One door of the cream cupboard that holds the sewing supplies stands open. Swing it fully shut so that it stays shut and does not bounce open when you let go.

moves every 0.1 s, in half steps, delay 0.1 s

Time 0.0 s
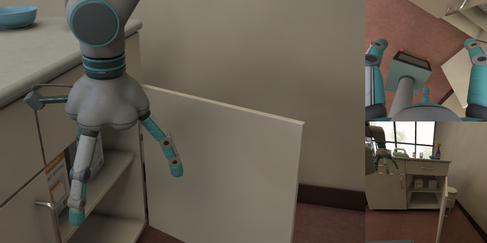C525 R466588395495599510535493593184t500394679i591553679m409553679e544442371

hold
R504500505
R509500513500502503500
R521502527498502507500
R532502544497502508500
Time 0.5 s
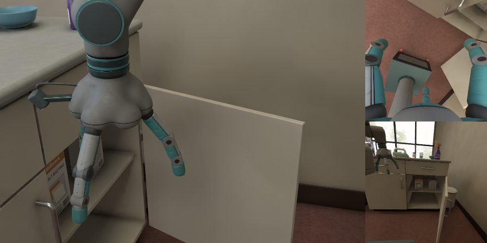C525 R469588399492599509536495593184t500394679i591553679m409553679e546441372

R545504562498504510500
R555502577499506514500
R563500583499508514500
R566500586500508513500
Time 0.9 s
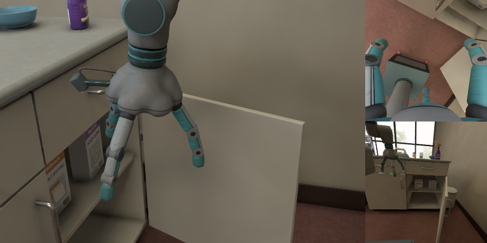C525 R479589414484598508540499591184t500394679i591553679m409553679e553437379

R565498589502508511500
R567498587503508510500
R567496587503508510500
R566496586505508509500
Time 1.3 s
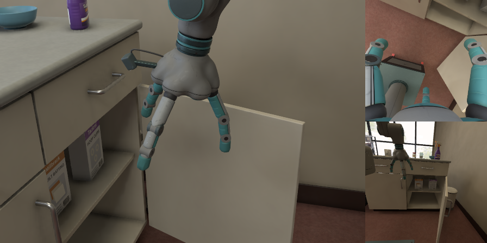C525 R495588435475596510546503589184t500394679i591553679m409553679e561434387

R566494586506508508500
R567494587507508505500
R567494587508508503500
R567494587508508503500
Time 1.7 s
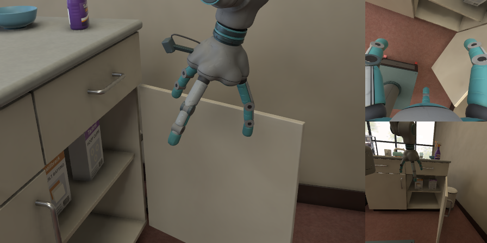C525 R508587452471595515550501586184t500394679i591553679m409553679e567433393

R567496587507510502500
R567496587508510501500
R567496585507510499500
R566496586507510499500
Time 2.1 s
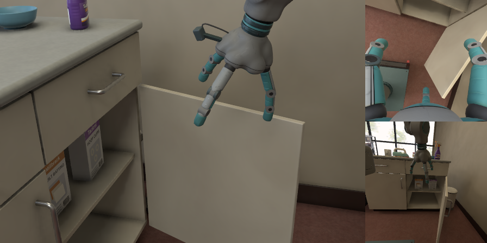C525 R524585474471593523557498582184t500394679i591553679m409553679e573434400

R567498587507508499500
R568498586506508498500
R567498585506510498500
R566500586507510496500
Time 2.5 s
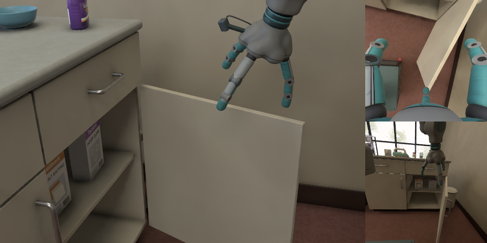C525 R538585493473592528562494578184t500394679i591553679m409553679e577436408

R567504585506510498500
R567506585505510496500
R567510585505508496500
R567512585505508496500
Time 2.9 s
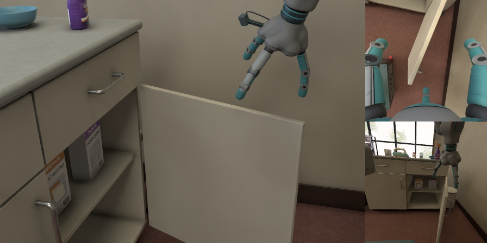C525 R551586509476592532566491574184t500394679i591553679m409553679e580441418

R567518582505510496500
R566526580503510497500
R561540574503508497500
R555554564503508497500
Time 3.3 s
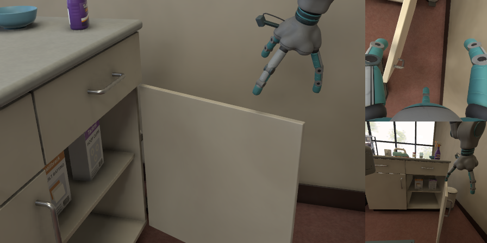C525 R567594529480592535571489569184t500394679i591553679m409553679e584450430

R543570545503508497500
R529580528502508499500
R512580508501506502500
R500572494501506502500
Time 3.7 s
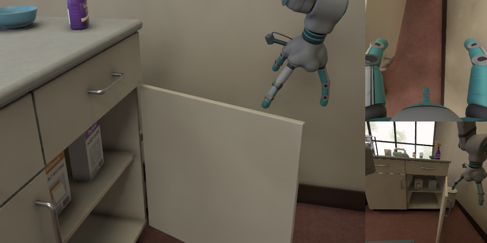C525 R572608534482591536574489566184t500394679i591553679m409553679e585462440

R495554488501504502500
R494536490
R498518494
hold
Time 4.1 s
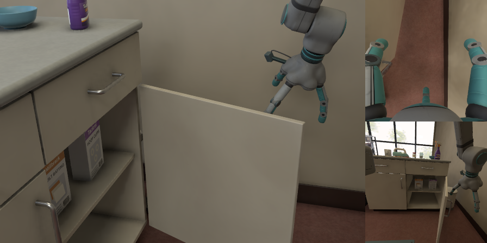C525 R572617532482591537575489565184t500394679i591553679m409553679e584468442

hold
R500498500498502501500
hold
R500500500500500500500
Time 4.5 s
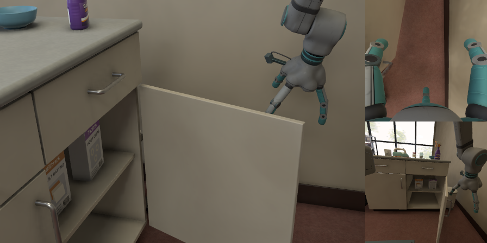C525 R572617532482591536576490564184t500394679i591553679m409553679e584468442

R496500495
R491500489
R486500480498500501500
R478502469498500504500
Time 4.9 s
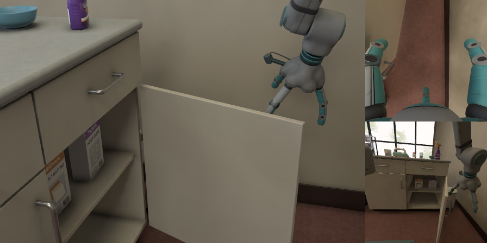C525 R570617530482591536576490564184t500394679i591553679m409553679e583467441

R474506457498504507500
R469510445495510510500
R461514430492514512500
R455516423492516515500
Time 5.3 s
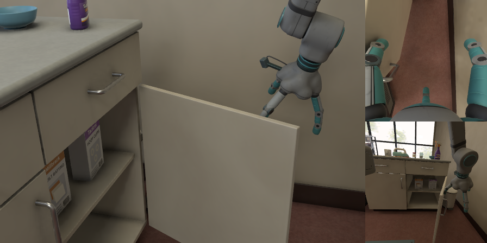C525 R562620516477591535582498558184t500395679i591553679m409553679e581465437

R445518418492518518500
R440518417487518519500
R434518420487518519500
R429518424486518517500
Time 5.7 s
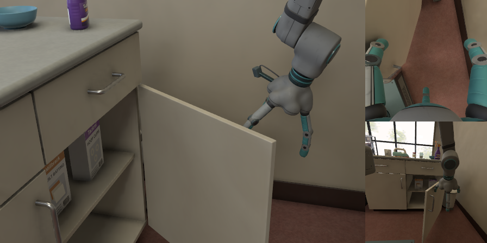C525 R548624497470590531589514544184t500395679i591553679m409553679e579465430

R425518427484516519500
R423518432483516517500
R419516435483516517500
R415514441483514514500
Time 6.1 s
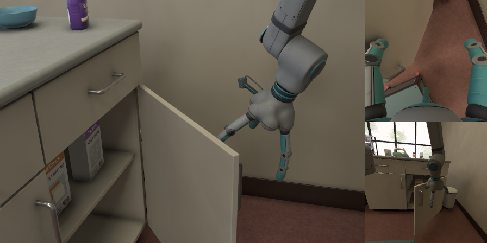C525 R531628482463590525591529530184t500395679i591553679m409553679e573467426

R411514445483514514500
R407512450483514514500
R407512456484512511500
R407510462485512510500
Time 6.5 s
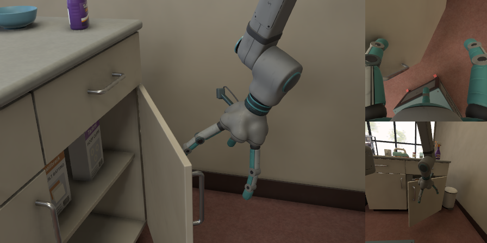C525 R513630473459589519591538518184t500395679i591553679m409553679e563470425

R408508466485512510500
R410506472485510507500
R414504476485510507500
R418504481488510508500
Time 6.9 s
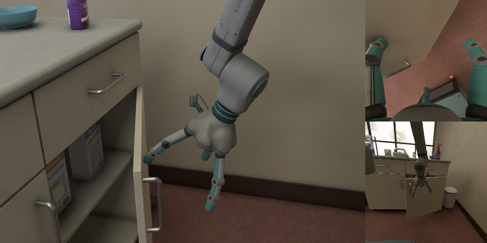C525 R491632465455588512589545503184t500395679i591553679m409553679e551473424

R421502488490508506500
R427502491490508503500
R432502495490508503500
R436502496493508504500
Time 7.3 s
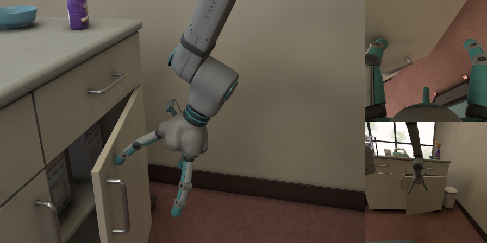C525 R475633463453588508588547494184t500395679i591553679m409553679e541476422

R442500497493506504500
R449500499494506502500
R456500501495506504500
R460500503497504503500
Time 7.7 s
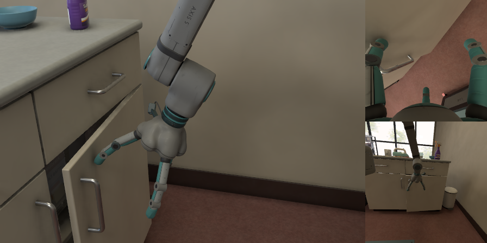C525 R464633463452587506586549488184t500395679i591553679m409553679e536480421

R467498502496504501500
R473498502
R479500503498502501500
R479500503498502501500
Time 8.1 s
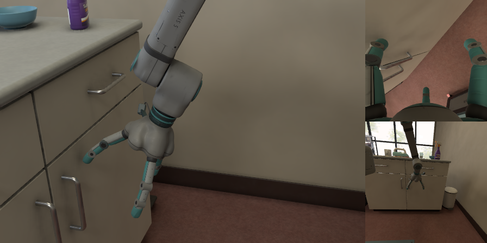C525 R459633463451587506586549486184t500395679i591553679m409553679e533482420

R483500502498502501500
R487498503
R490498503
Rt500496499
